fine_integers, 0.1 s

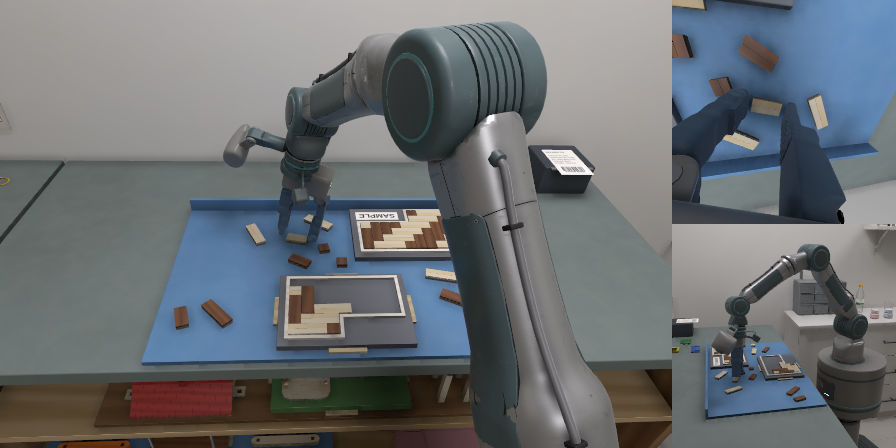R 649 105 47, 10 18 -98, 47 86 20, 43. Base. Camera -37 245 597, 75 -26 -61, -30 -95 4
64919,10457,4681,7665,29780,3023,4346,0,0,0

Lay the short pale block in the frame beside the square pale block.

64905,10513,4257,7654,29771,3022,4346,1,-21,-1
